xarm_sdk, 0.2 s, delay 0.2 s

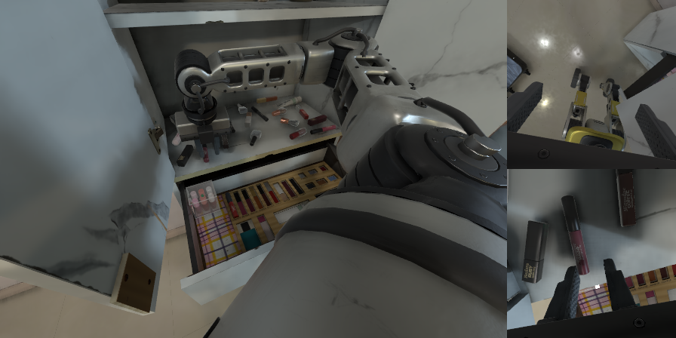R 427 -274 1007, 19 -10 -98, -53 -85 -2, 30. L 385 165 1270, 0 -2 -100, 9 -100 2, 110. Base. Head -50 45. Camera 92 -62 1313, 45 -54 -71, -77 -64 0
right.set_servo_cartesian([426.7, -273.6, 1007.0, -178.9, -12.3, -32.3])
right.set_gripper_position(230)
left.set_servo_cartesian([385.1, 165.2, 1270.2, 178.9, 0.1, 5.0])
left.set_gripper_position(850)
base.move(0.0, 0.0, 0.0)
head.move(-50.1, 45.0)

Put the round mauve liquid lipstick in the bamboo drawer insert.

right.set_servo_cartesian([460.8, -281.8, 1008.6, -179.9, -10.1, -33.5])
left.set_servo_cartesian([385.2, 165.2, 1270.0, 178.9, 0.2, 5.0])
base.move(-0.1, 0.0, 0.0)
head.move(-50.0, 45.0)
